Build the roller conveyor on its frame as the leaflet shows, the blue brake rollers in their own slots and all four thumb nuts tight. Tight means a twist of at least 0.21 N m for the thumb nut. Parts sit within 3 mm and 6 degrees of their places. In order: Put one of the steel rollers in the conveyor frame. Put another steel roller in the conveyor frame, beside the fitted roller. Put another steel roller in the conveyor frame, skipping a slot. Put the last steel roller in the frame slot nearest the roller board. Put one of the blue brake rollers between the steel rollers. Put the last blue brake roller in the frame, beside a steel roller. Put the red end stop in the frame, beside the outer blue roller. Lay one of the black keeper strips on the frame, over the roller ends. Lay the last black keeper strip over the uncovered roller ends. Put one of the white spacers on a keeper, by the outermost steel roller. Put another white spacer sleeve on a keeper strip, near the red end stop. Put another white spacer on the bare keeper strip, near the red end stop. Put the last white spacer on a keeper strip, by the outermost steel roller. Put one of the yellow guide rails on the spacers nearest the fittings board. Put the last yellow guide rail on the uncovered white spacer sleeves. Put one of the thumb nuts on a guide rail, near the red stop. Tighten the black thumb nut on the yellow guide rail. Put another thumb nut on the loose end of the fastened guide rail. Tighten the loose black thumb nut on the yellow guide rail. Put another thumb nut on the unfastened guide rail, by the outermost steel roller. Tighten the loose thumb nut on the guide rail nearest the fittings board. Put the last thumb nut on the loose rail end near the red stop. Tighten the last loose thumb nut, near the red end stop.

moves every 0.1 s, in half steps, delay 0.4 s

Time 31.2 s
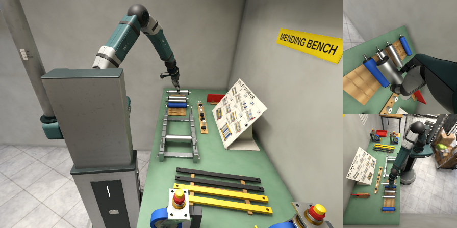C531 R516628537536590476502525597020t515522624i514570625m507544563e463508473

R500490387487500501500
R500496387487502501500
R500500387489502500500
R500506387489502500500
R500512387490504501500
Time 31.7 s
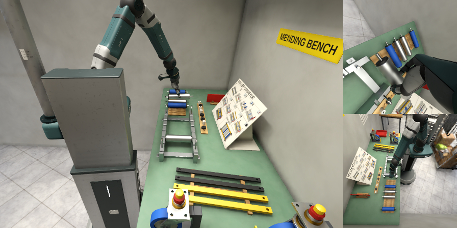C531 R515623506537587467502535594020t514522624i514570625m507544563e459498459

R500520387490504501500
R501526388490504501500
R500536390490506501500
R500542395490506501500
R499546409492504500500
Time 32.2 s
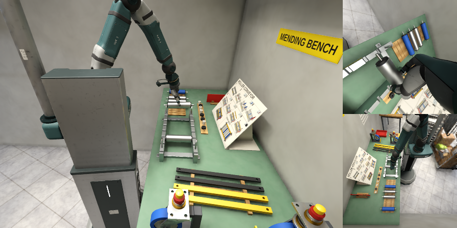C531 R515624478536583458504543590020t514522624i514570625m507544563e458493448

R499546426493502501500
R500542450493500501500
R501532472496498501500
R502518487
hold
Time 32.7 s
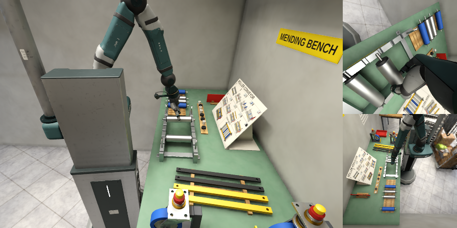C531 R514634453534580451507550586020t514522624i514570625m507544563e465495442

hold
hold
hold
hold
hold
R500510500499498501500
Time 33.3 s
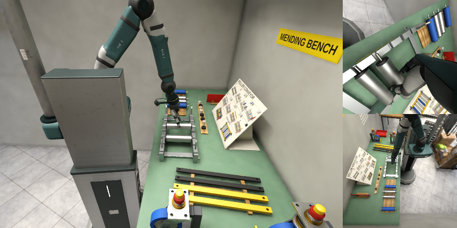C531 R514640447533579449506552585020t514522624i514570625m507544563e472499441

R500522500
R501524501
R501520501
R501512499
R501506499
R500502500
R496502501
R497508500
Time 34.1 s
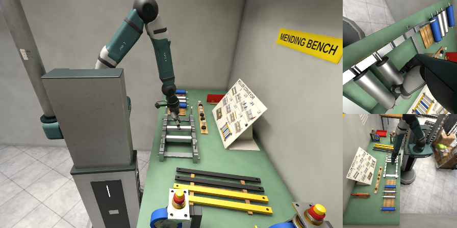C531 R515644447533579449505553585020t514522624i514570625m507544563e476502442

R500514500
R503518500
R501518501
R499516501
R500512500
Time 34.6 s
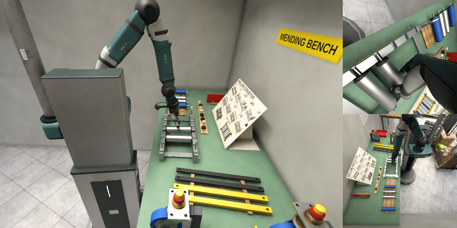C531 R514647447533579449505553585020t514522624i514570625m507544563e477503443

hold
hold
hold
R500502500t501519496i503481495
Rt500506499i501493499
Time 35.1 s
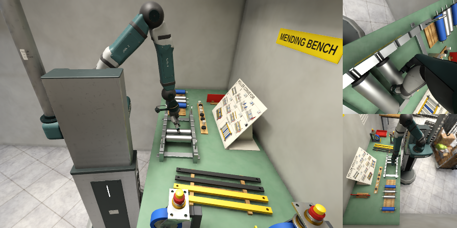C531 R514651447533579449505553585020t514522624i514570625m507544563e481507444

Rt500499500i500501500
R500500500t500497500i500503500
Ri500503500
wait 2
Rt501501500m500499505
Rm500500506
Rt501501500i501500500m500500506
